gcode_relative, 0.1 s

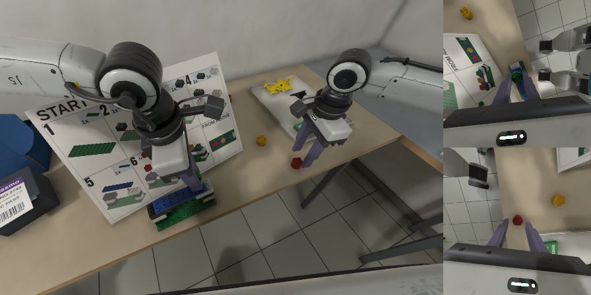R 438 -270 854, 0 0 -100, 100 9 0, 48. L 359 32 916, 2 -16 -99, -99 -13 0, 30. Base. Head -6 52. Camera 145 -8 1292, 62 -6 -78, -10 -100 0

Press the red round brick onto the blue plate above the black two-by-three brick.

T2 G91 G1 X-0.7 Y-1.2 Z-5.4 A0.1 B0.0 C-0.6 S16.2
